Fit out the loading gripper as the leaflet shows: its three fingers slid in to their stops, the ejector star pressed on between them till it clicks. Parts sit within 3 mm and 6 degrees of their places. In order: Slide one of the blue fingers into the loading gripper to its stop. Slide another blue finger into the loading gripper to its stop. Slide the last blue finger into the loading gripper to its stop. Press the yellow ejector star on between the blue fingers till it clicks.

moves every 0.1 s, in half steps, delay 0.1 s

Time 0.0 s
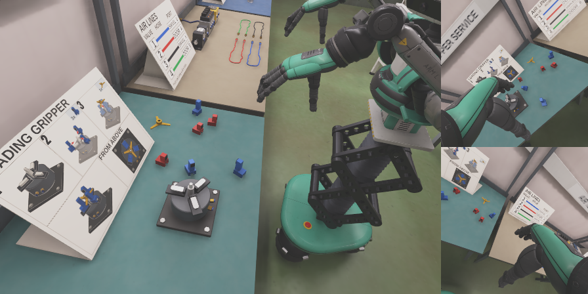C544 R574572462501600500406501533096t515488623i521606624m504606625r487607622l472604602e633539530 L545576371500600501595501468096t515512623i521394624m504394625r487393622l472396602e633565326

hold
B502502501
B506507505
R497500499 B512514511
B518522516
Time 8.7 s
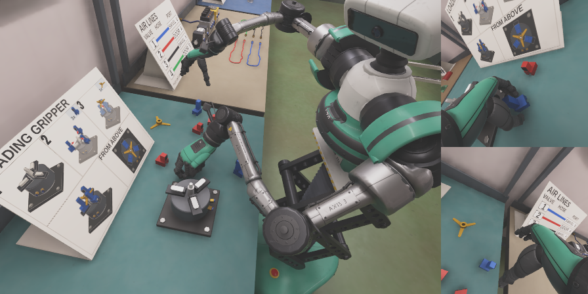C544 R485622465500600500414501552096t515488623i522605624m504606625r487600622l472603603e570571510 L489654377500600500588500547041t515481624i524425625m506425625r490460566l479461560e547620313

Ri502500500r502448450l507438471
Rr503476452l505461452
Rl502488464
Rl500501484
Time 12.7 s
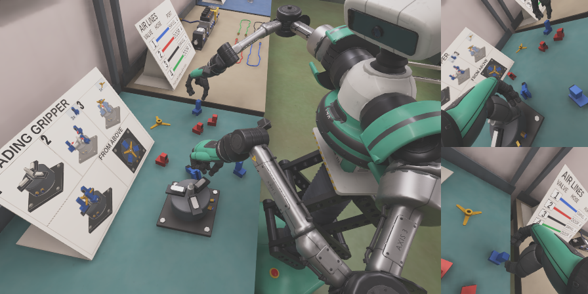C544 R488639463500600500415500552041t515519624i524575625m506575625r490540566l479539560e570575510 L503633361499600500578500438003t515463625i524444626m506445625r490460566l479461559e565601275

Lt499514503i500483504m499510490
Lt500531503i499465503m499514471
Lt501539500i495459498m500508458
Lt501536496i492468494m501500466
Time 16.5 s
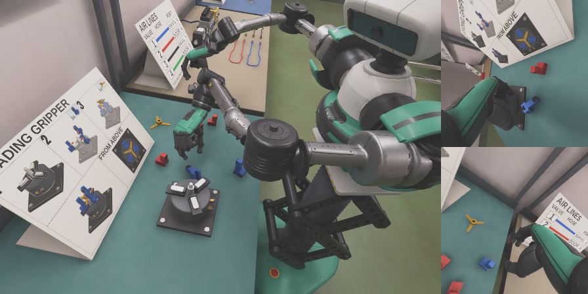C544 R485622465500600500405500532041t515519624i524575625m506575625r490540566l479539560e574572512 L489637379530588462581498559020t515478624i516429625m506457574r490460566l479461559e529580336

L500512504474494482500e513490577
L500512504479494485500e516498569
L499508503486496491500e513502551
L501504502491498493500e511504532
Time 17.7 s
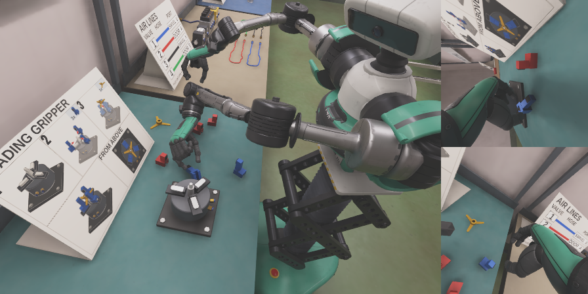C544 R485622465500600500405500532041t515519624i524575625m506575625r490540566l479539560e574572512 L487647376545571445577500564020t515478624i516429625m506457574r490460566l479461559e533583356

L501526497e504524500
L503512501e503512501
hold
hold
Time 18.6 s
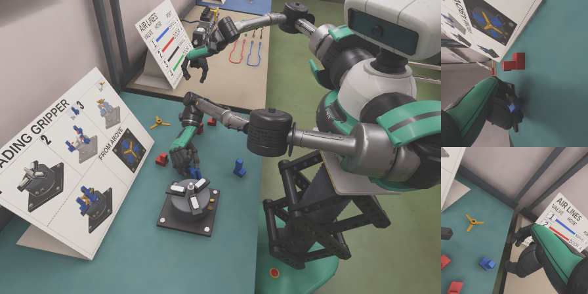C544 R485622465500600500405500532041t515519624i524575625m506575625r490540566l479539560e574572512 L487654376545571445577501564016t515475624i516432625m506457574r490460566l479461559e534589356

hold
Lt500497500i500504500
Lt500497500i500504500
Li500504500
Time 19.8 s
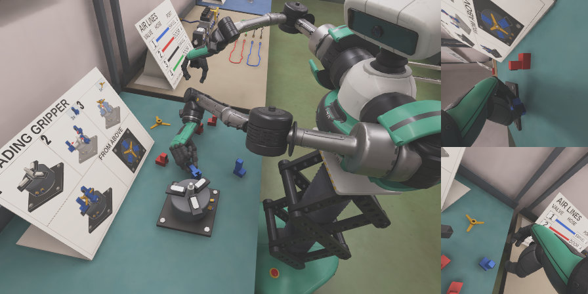C544 R485622465500600500405500532041t515519624i524575625m506575625r490540566l479539560e574572512 L487649377544572446577501564004t515468624i516441626m506457573r490460565l479461559e533586354

L501482508519494527500t502480493i503519492m500500497r500500497e489492455
L499486509522492528500m500500497l501499497e491496456
L502488510522492528500m500500497r500500497e493484460
L502486510520494529500e494470468
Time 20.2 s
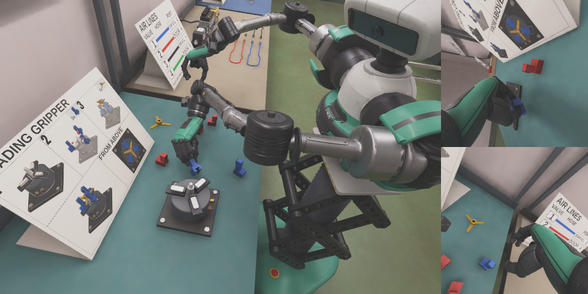C544 R485622465500600500405500532041t515519624i524575625m506575625r490540566l479539560e574572512 L487646379530586459574506567003t515468624i516443625m506457569r490460561l479461555e530583344

L502486510519494527500m500500497r500499497l500500498e496466474
L502486510521494526500e498468473
L504488509520494529500t503480493m500500497r500499498l500499498e499476475
L504488509520494529500e500486472
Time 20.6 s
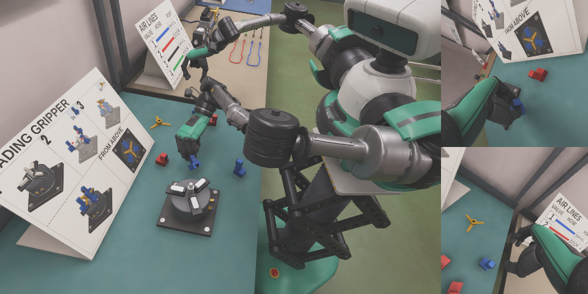C544 R485622465500600500405500532041t515519624i524575625m506575625r490540566l479539560e574572512 L487644382512596474569511572003t515468624i516443625m506456566r490459558l479460553e530576338

L502490510521494526500m500499498r499499499l500499499e500494472
L502488510521494526500e501496474
L504490509520494529500e500498478
L504492509520494529500i503518493m500499499r500499499l500499499e501498480
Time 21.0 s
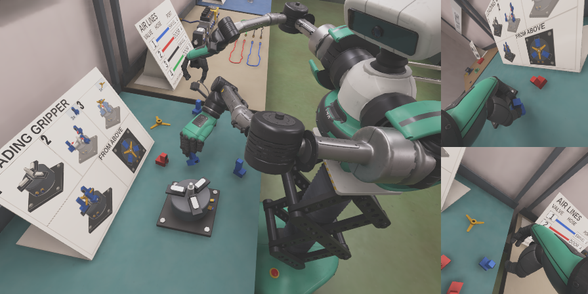C544 R485622465500600500405500532041t515519624i524575625m506575625r490540566l479539560e574572512 L487642385493599489563513577004t515468624i516443625m506455564r490458557l479459552e529574332

L504496509520494529500
L504498511522494528500
L504504509522494528500e500522485
L504506509520494529500
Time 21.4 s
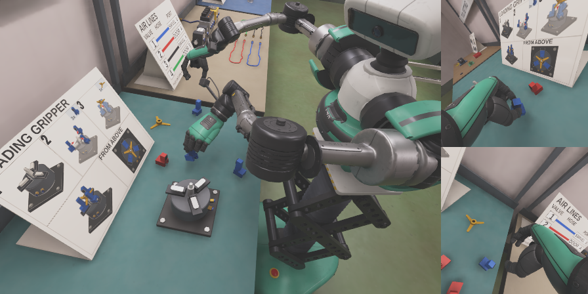C544 R485622465500600500405500532041t515519624i524575625m506575625r490540566l479539560e574572512 L487640387474597501557514581004t515467624i516442625m506455563r490458556l478458551e530575328

L504508509520494529500
L504508509520494529500
L504510511522494528500e502534495
L503510512522494528500e504548494
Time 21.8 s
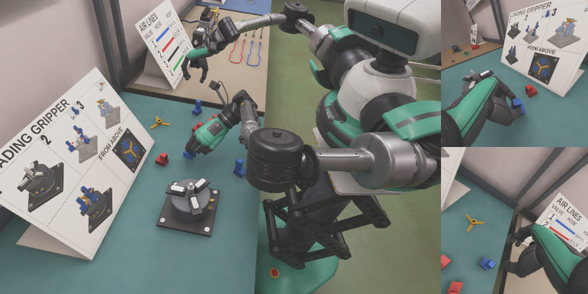C544 R485622465500600500405500532041t515519624i524575625m506575625r490540566l479539560e574572512 L487642390452586515550513586004t515467624i516442625m506454563r490458556l478458551e530580326

L502510510520492529500e508566493
L502510510520492529500e517588489
L504512509520492529500e527602487
L503512507521494531500e535600491
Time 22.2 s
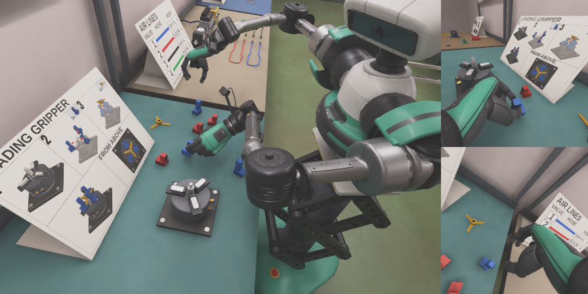C544 R485622465500600500405500532041t515519624i524575625m506575625r490540566l479539560e574573512 L487644393434571525543509590004t515467624i516442625m506454563r490458556l478458551e532594324

L503512507520494529500e541596495
L503512507519494527500e545588500
L502512506517494526500e545576504
L502508506514494520500e541560505
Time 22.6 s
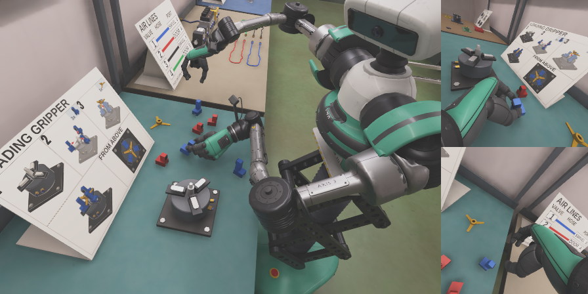C544 R485622465500600500405500532041t515519624i524575625m506575625r490540566l479539560e574572512 L487645395422554530539504592004t515467624i516442625m506454563r490458556l478458551e540614323

L501506504510496515500e532544505
L501504502506498510500e523528504
hold
L500498500501500502500
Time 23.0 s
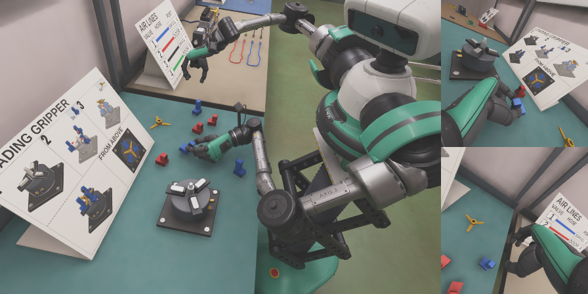C544 R485622465500600500405500532041t515519624i524575625m506575625r490540566l479539560e574572512 L487647397414540532535500594004t515467624i516442625m506454563r490458556l478458551e547624324

L500500500
hold
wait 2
L501498502
hold
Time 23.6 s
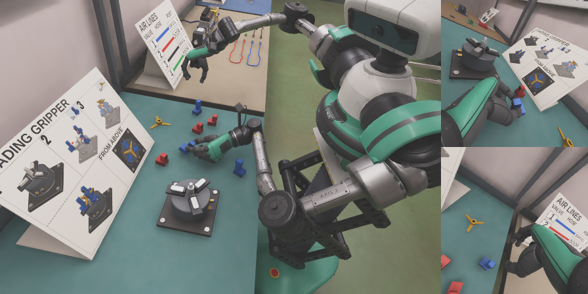C544 R485622465500600500405500532041t515519624i524575625m506575625r490540566l479539560e574572512 L487647397414539532535500594004t515467624i516442625m506454563r490458556l478458551e547625324

L501500502
hold
hold
hold
L500498500498500494500e504506500
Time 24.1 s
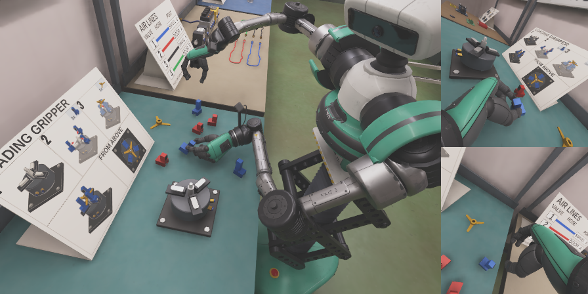C544 R485622465500600500405500532041t515519624i524575625m506575625r490540566l479539560e574572512 L487647397414539532535500594004t515467624i516442625m506454563r490458556l478458551e547625325

L500498500493500483500e510512503
L498498501492500475500e512516508
L497498499492500473500t504480493r500499500e511516513
L497498499491500471500e511514517
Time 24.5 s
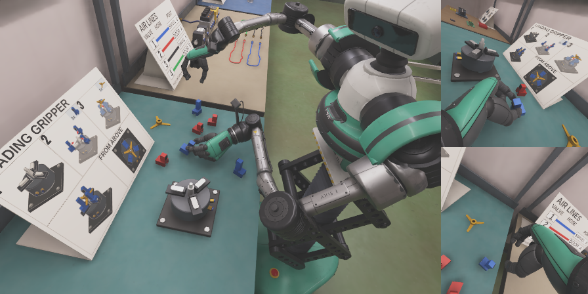C544 R485622465500600500405500532041t515519624i524575625m506575625r490540566l479539560e574572512 L487647397418549531535500594004t515467624i516442625m506454563r490458556l478458551e549627326

L498498501491498471500e513514523
L498500501492498473500
L498500501492500473500
L496500501492500480500
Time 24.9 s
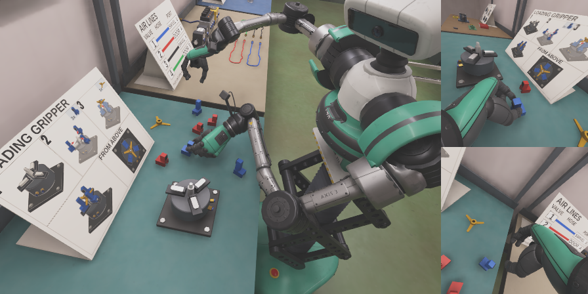C544 R485622465500600500405500532041t515519624i524575625m506575625r490540566l479539560e574572512 L487647397430567526534499594004t516467624i516442625m506454563r490457556l478458551e551629330

L498504501
L499508498499500498500
L502510499
L502498499
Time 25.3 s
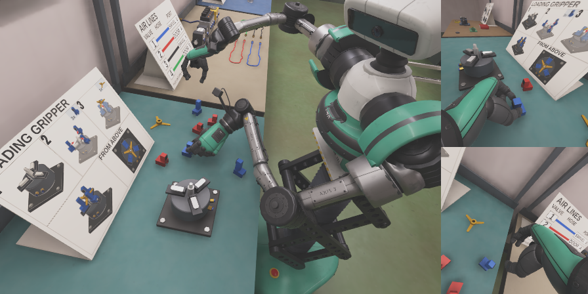C544 R485622465500600500405500532041t515519624i524575625m506575625r490540566l479539560e574572512 L486648397437574524534499594004t517467624i516442625m506454563r490457556l478458551e550629332

hold
hold
hold
hold
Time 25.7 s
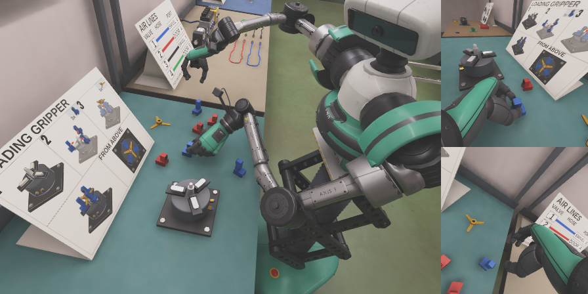C544 R485622465500600500405500532041t515519624i524575625m506575625r490540566l479539560e574572512 L486648397437574524534499594004t517467624i516442625m506454563r490457556l478458551e550629332

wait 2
L500498500e483480494
L501498502e468464489
Le465458488
Lt501486495i503513495e470464490
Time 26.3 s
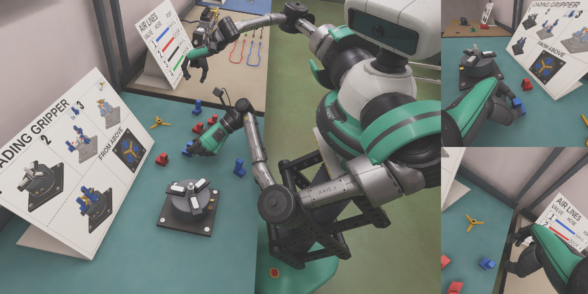C544 R485622465500600500405500532041t515519624i524575625m506575625r490540566l479539560e574572512 L486648398437574524534499594004t517467624i516442625m506454563r490457556l478458551e547625331

L501500502t500496499i501504499
L501502502t500501500i500499500
Lt500501500i499499500
Lt500501500i499498500
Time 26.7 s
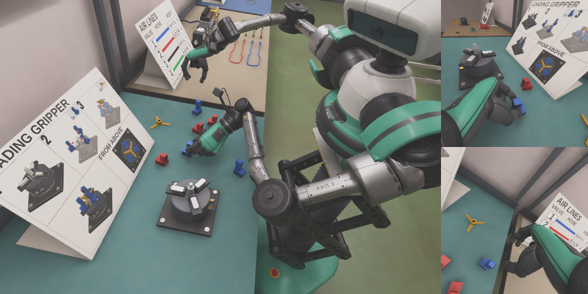C544 R485622465500600500405500532041t515519624i524575625m506575625r490540566l479539560e574572512 L486648398437574524534499594006t516469624i516441626m506454563r490457556l478458551e543620330

Lt500502500i499498500
L500494500t500506500i499492500m500500502r500501502l500501501
L500472500t499512500i499488500m500502504r500503503l500502504
L500448500t499510500i500489500m500502508r500502506l501503504e480470497
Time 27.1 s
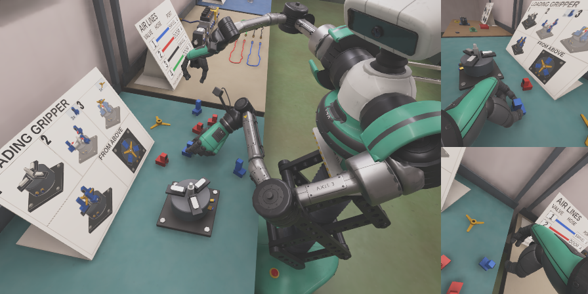C544 R485622465500600500405500532041t515519624i524575625m506575625r490540566l479539560e574572512 L486648398437574524534499594011t516472624i515437626m506455563r490457556l478458551e543620330

L500432504499502496500t499505500i500493500m500501504r500501505l501501505e450412494
L500426504496502489500m500500506e436368495
L498442501492500480500r500500502l500500503e452380504
L496466501488500470500m500500504r500500502e474416515
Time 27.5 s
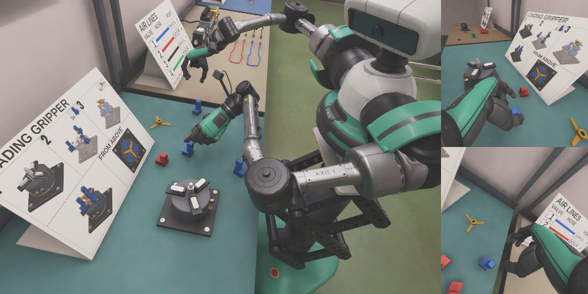C544 R485622465500600500405500532041t515519624i524575625m506575625r490540566l479539560e574572512 L486634398441577522534499594025t515481624i515426626m506457571r490459563l479461557e535604329

L494476502486502465500r500500502l500500502e484436519
L497478503488502464500r500500502e489442521
L496480501488500464500e492446524
L497480503486500465500e495450532
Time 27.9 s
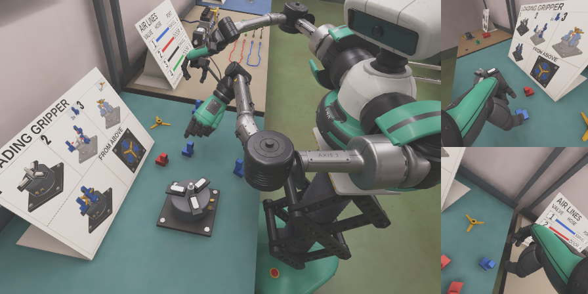C544 R485622465500600500405500532041t515519624i524575625m506575625r490540566l479539560e574572512 L486629398462591514534499594025t515481624i515425626m506457574r490460565l478461559e530588333

L496482501487502466500e497452531
L496482501487502466500e500454532
L497482503488500470500e503458535
L497486503490500474500e506466532
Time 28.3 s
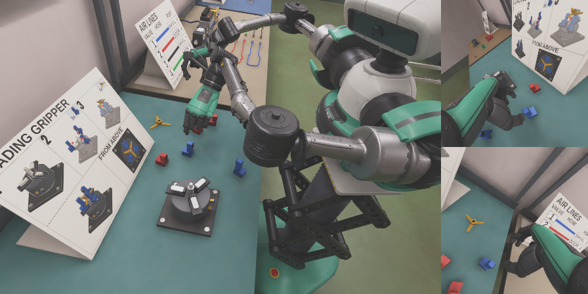C544 R485622465500600500405500532041t515519624i524575625m506575625r490540566l479539560e574572512 L486626398486599505534500594025t515481624i515425626m506457574r490460566l478461559e530578340

L498488501492500480500e506474526
L500492500494500485500e505480519
hold
hold
